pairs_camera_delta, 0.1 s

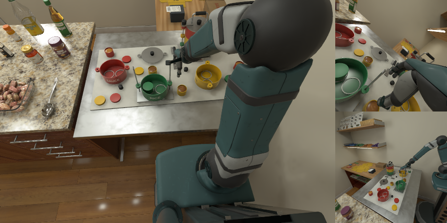R 49 -215 768, -7 46 88, -11 -89 45, 69, tips 15 5 124, 24 89 125, 6 89 125. Base. Head -4 62. Camera 764, 0 -47 -88

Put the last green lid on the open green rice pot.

position x=+56 y=-4 z=+16 rotation rx=+0.0 ry=+3.2 rz=+4.0 grip=+1 thumb thumb_x=+0 thumb_y=-1 thumb_z=+0 middle middle_x=+0 middle_y=+0 middle_z=+0 | base forward=+0 left=+0 turn_left=+0.0
